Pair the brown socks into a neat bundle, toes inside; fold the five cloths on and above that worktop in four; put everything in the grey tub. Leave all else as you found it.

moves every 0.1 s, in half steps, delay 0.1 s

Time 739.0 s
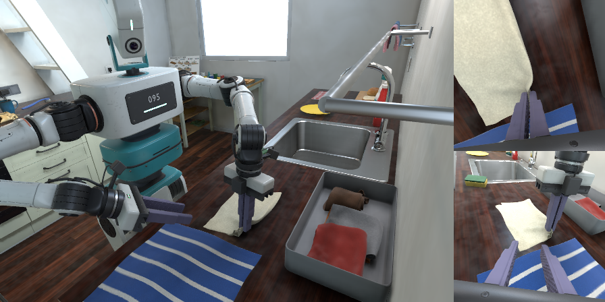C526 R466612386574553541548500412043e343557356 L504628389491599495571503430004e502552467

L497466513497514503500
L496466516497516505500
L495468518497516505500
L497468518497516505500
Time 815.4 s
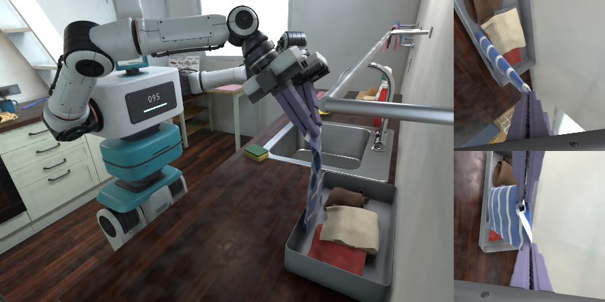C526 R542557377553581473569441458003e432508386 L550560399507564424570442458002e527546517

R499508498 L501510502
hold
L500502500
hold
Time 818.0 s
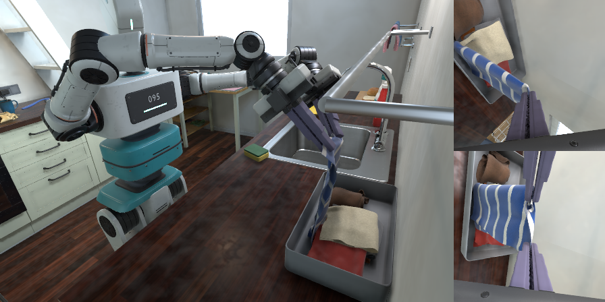C526 R551564373561573471563432462003e435512384 L563566394514559421563433461002e527551513

R519512493496500493500 L523514492496498493500
R519514493496498493500 L523514492496498493500
R519516493498498494500 L522514490496498493500
R518514491498500494500 L520514490498498494500
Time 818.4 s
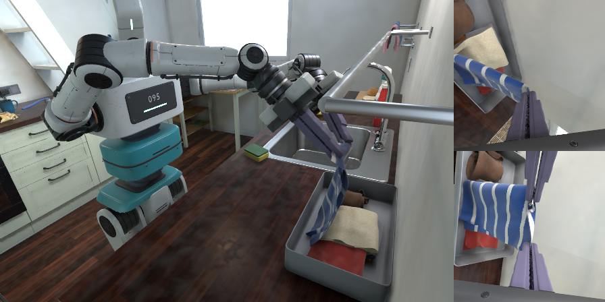C526 R555567371565569469559428464003e437514384 L568569392518556419560428464002e527553512

R517512493496500495500 L517512493498500494500
R513510494496500495500 L513510496
R509508495 L512508497497498497500
R505504496499500498500
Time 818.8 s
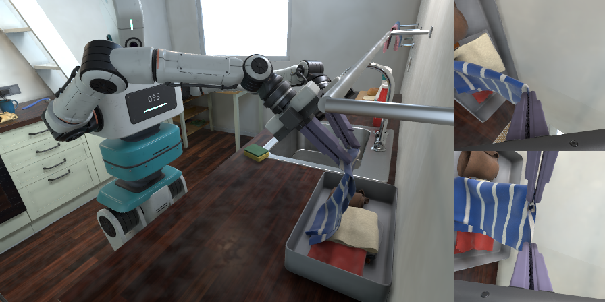C526 R559570370568566468557425466003e439517385 L571572390520554418557426465002e526555511

hold
hold
L500500500
hold
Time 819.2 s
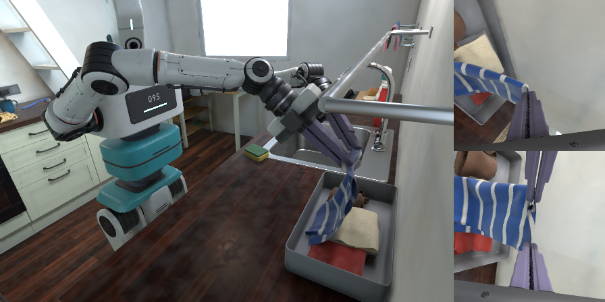C526 R560571369568566468556425466003e439517385 L572573390521553418557425466002e526556511

hold
R506502498499500498500 L506502498
R511506495499498496500 L511506495499500496500
R517512493498498494500e506520492 L518510491500498494500
R520514490498498494500e510526491 L522512490500496494500
R523514487496498493500e511528493 L524512489498496492500
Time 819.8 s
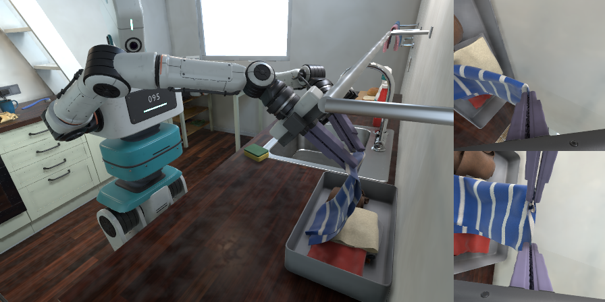C526 R562572368570564468555423467003e440520384 L574574389523552418555423466002e526556509

R526516489495498491500e511528495 L526516491497496490500
R526518491497498490500 L526518491498496492500
R526518489498498492500 L526518489498496492500
R526518489496498493500e514534498 L526520489498498492500
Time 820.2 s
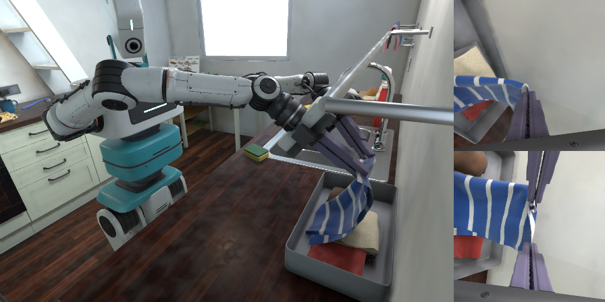C526 R567576366574559468551420469003e443526383 L580577386528550418551420469002e525558506

R526520489495498491500e513536496 L528520488497498490500
R525522487497498490500 L528520488495496491500
R525522487497498490500 L526522489496496493500
R524520489496498493500 L525522491498498492500
